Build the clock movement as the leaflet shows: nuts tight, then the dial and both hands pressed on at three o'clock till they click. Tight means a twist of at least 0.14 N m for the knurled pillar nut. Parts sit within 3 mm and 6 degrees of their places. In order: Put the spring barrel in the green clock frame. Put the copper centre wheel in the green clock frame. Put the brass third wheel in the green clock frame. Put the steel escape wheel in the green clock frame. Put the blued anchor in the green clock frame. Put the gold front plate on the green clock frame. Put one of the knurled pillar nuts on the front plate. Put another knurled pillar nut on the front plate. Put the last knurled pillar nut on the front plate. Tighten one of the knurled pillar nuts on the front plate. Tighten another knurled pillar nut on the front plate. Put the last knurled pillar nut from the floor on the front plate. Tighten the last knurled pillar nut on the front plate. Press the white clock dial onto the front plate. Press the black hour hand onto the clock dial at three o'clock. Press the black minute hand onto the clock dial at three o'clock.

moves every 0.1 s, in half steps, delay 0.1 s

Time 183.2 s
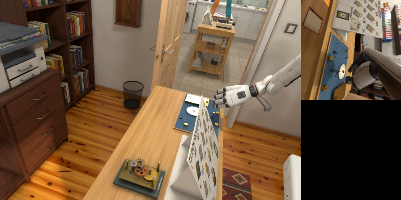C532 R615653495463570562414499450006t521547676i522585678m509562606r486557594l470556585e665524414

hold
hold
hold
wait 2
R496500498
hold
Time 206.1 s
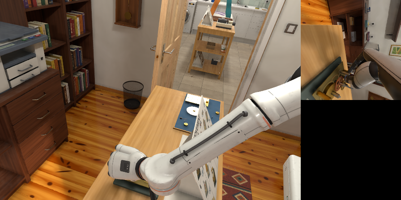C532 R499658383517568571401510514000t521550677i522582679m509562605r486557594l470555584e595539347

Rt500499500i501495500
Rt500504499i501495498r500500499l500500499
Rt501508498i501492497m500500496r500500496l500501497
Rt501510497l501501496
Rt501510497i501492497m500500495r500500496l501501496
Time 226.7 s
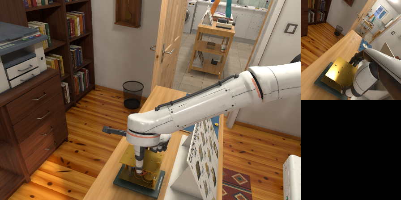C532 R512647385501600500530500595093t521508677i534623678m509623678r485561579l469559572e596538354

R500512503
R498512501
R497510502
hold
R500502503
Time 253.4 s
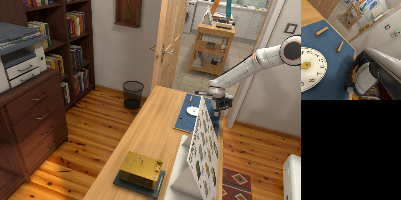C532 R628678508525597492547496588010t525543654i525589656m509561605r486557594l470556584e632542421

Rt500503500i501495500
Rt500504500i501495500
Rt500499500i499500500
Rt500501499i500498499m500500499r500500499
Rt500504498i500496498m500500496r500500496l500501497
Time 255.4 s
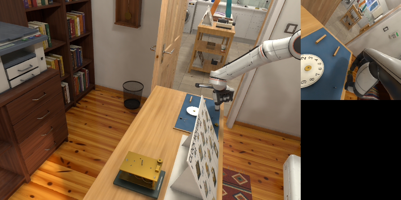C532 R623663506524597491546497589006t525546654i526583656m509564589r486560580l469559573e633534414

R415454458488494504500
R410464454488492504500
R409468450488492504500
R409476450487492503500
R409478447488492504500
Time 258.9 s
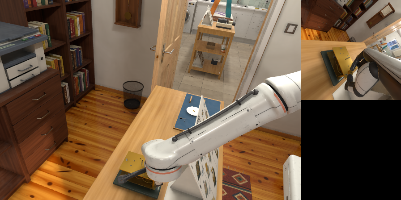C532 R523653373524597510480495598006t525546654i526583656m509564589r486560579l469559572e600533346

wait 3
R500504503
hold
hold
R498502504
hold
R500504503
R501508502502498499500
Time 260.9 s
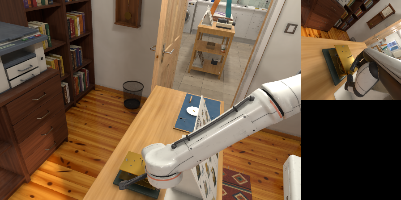C532 R524658373525596511478495597006t525546654i526583656m509564589r486560579l469559572e599535346

Rt499503499i500496498m500500501r499501500
Rt499503500m500499502r499501501l501499501
Rm500499503r500500502
Rt500504499i501496498m500499502r500500501
Rt500505498i501495498m500501500
R500504503t500504499i501496499m500500499r500501499l500501500
Rt500501500i500499500r500500499l500501500
Rt500499500i500501500m500499500r500499500l500499500
Rt500498500i500502500r500499500l500499500
Rt500498500i500502500
Rt500497500i499503500
Rt500495500i499508500m500500503r500500502l501500502
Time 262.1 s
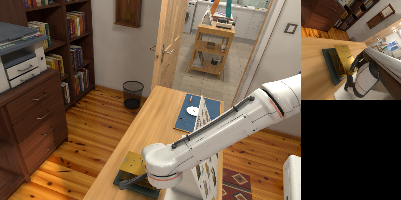C532 R524658373525596511478495597009t524543655i526584656m509563591r486560581l468558573e599535346

Rt500494500i498512500m500499508r500497504l501499505
Rt500497500i498513501m500500509r500498509l501499504
Ri498513502m499500509l502497505
Ri498513503m499500507r500500504l501497504
Ri498513503m500500503r500500503l501498504
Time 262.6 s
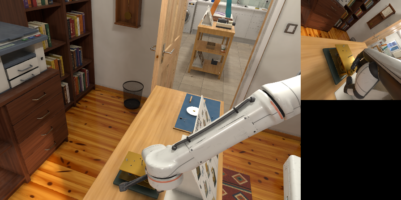C532 R524658372525596511478495597016t524538655i525590654m509562601r486557589l470556579e599535346

R497498510i497513504m500500503r500500503
R497484510i497513504l501500502
R499464511i497514504r500500502l500501502
R503436510i498506502r500500502
R500414510498500501500i501494500l500501502
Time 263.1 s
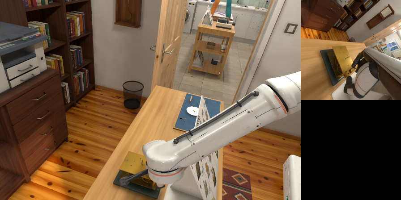C532 R524652373525596511478495597023t524538655i523604658m509562605r486557593l470555583e600533346

R503402520496498501500i501491499
R511402532494496499500i501491498
R516404546493496498500
R521410555492494499500
R527420566489492499500i500499500
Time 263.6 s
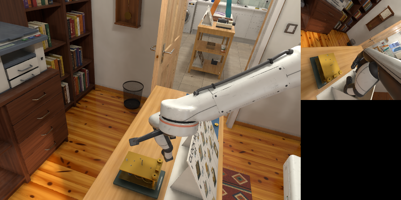C532 R527625381524597507475499597019t524538655i524595657m509562605r486557594l470555585e614519351

R531426575487492500500
R534436581487492500500
R537442585487490500500
R541454590487488500500
R546462593489486499500
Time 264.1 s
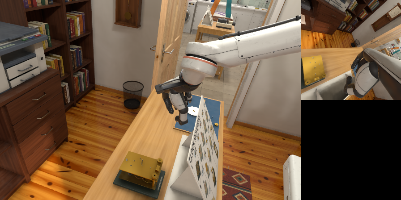C532 R538606401523597497466511593018t524539655i524595657m509562605r486557594l470555585e631509360

R551468595489486499500
R555476594490486500500
R558484595491486502500
R561492592494484502500
R564500590497484505500
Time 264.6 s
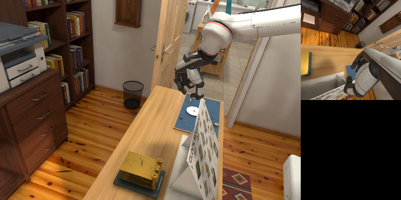C532 R553599426524597490453521586018t524539655i524595657m509562605r486557594l470555585e644505365

R569506586499484506500
R573514582499484506500
R574520579501484507500
R574530574503484507500
R576534570505484509500
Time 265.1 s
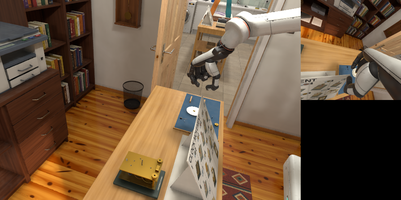C532 R573602448519598491438519576018t524539655i524595657m509562605r486557594l470555585e654503367

R576544567506484511500
R574548561506486511500
R569554555505488509500
R563556550505488509500
R558560543505490509500
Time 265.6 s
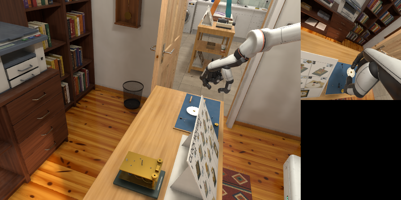C532 R593614465511599497426510567018t524539655i524595657m509562605r486557594l470555585e658503369

R554560539505490509500
R547564534505492509500
R543570532505492509500
R541578529503492507500
R537584527503494507500
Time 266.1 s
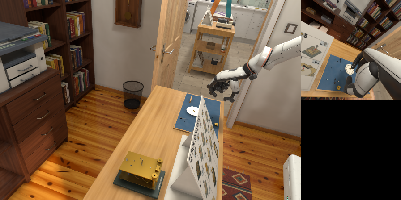C532 R607632474502600500420501560018t524539655i524595657m509562605r486557594l470555585e658506380

R533594525502494506500
R526602520504494505500
R520604515504496505500
R512600508502498503500
R505582506
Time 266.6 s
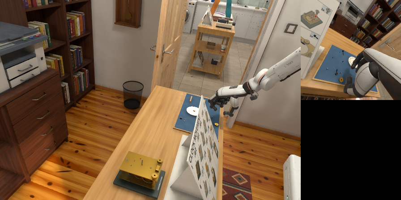C532 R615658480497600502417496556018t524539655i524595657m509562605r486557594l470555585e658515401

R498560501
R496530501
hold
hold
hold
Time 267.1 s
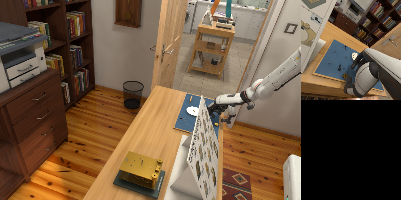C532 R616668481496600502417496556018t524539655i524595657m509562605r486557594l470555585e657521410

hold
hold
R496502498
R495502497
hold
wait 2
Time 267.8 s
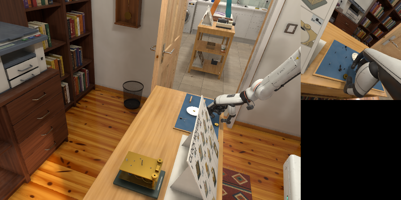C532 R616668480496600503417496556018t524539655i524595657m509562605r486557594l470555585e657521409

R498516497
R499530493500498500500
R499538496
R499538498
R498532501
R498524501
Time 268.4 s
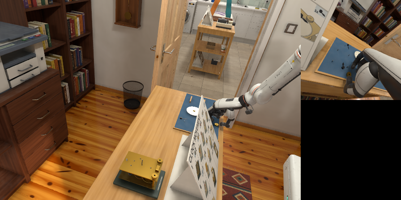C532 R616675479496600502416496555018t524539655i524595657m509562605r486557594l470555585e656525414

R497514500
R497506500
hold
hold
Rt500504500i501495500
hold
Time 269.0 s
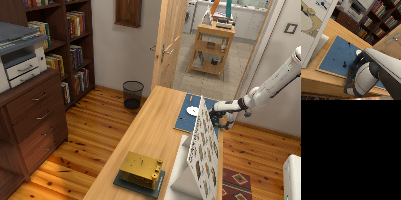C532 R616678479496600503417495555018t524539655i524595657m509562605r486557594l470555585e656527416

Rt500504500i501495500
Rt500503500i500495500
Ri500495500
Rt500502500i500495500
Rt500503500i501494500
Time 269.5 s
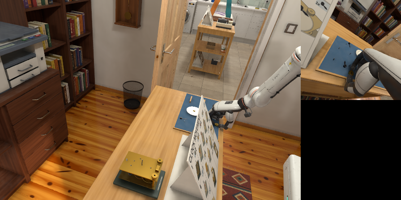C532 R616678479496600503417495555009t525544655i525587657m509562605r486557594l470555585e656527416

Rt500503500i501494500
Rt500504500i500499500
Rt500501499i500498498r500500499l500500499
Rt500503498i500496497m500500496r500500496l500501497
Rt501504497i501494496l501501496
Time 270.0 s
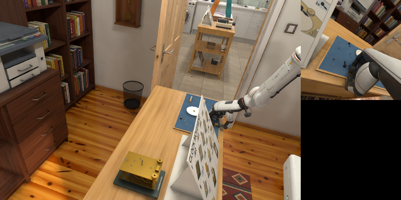C532 R616678479496600503417495555006t524546655i525584657m509562605r486557594l470555584e656527416

Ri501495498m500500495r500500496l501501496
Rt501506498i501495498m500500495r500500496l501501496
Rr500500496
Rm500500496r500501496l500501497
Rm500500496r500501496l500501497
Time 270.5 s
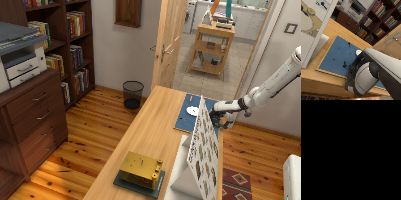C532 R616678479496600503417495555005t525546654i526583656m509562597r486557587l470557578e656527416

R497498500
R497488500t500505498m500500496r499501496l500501497
R497480500m500500496r499501496l500501497
R497480500
R493472501m500501497r500502498l500501498
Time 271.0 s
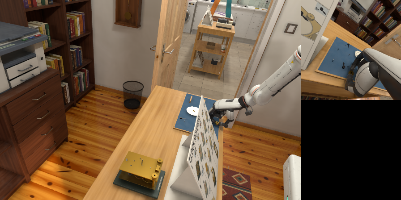C532 R616674479496600503417495555005t524546654i526583656m509562591r486559581l469559574e656525414

R480456501499498498500
R457446501498496497500
R427442502495494494500
R408448500494492492500
R398454500495490491500
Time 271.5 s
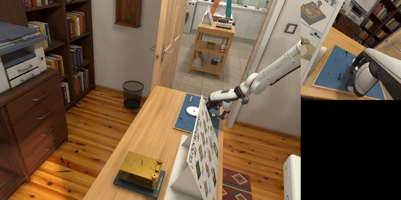C532 R604661480499600500415499552005t524546654i526583656m509563589r486560580l469560572e653519406

R394462495495488491500
R394468490495488491500
R395470481495488491500
R394472472495486491500
R398474461495484491500
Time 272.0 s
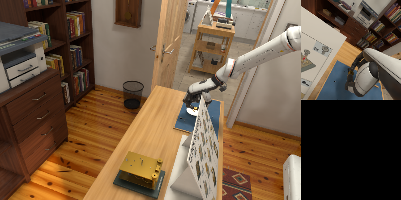C532 R576651476509600496410510542005t524546654i526583656m509563589r486560580l469560572e641520402

R404478451495484491500
R413480439497484493500
R419482427497482493500
R424484417498482494500
R431486414499482496500
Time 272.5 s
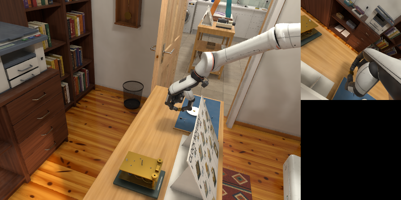C532 R553644460519598495405519526005t524546654i526583656m509563589r486560580l469560572e630522397

R439490411498480497500
R440492409497480500500
R440496409498482501500
R441498407498482504500
R440502409498482507500
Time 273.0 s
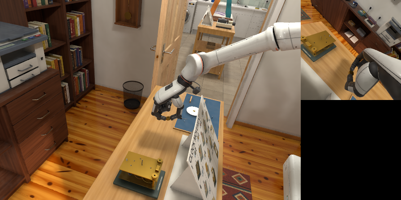C532 R536641435521598499403521508005t524546654i526583656m509563589r486560580l469560572e624520388

R439502413499482508500
R433504416499480511500
R431506420498480514500
R429510424497482515500
R426514426495482517500
